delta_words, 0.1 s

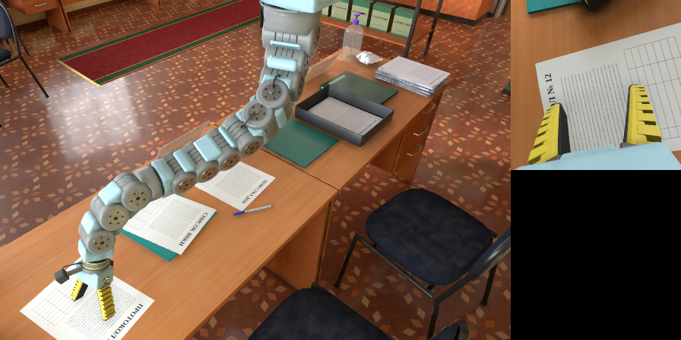R -440 929 524, -20 91 -36, -87 1 50, 88. Base. Camera 1712, -1 65 76, 100 1 0

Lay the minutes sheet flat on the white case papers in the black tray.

R left 2 down 17 near 6 tipleft 1 close 1 B500500500
